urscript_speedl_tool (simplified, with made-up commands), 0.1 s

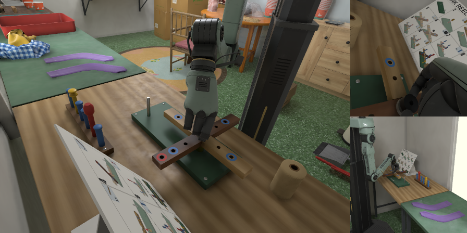R 89 362 426, -3 100 2, -10 2 -99, 13, tips 23 34 128, 23 78 130, 8 52 86, -13 49 77. Base. Camera 448, 3 59 81, 100 -5 0

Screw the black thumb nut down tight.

speedl(in_tool([0.000, 0.000, 0.000, 0.01, 0.01, 0.31]), a=5)
rq_move(255)
set_thumb([0.001, 0.010, 0.003])
set_index([0.001, -0.009, -0.001])
set_middle([0.000, 0.000, -0.018])
set_ring([0.000, 0.000, -0.013])
set_base([0.000, 0.000, 0.00])
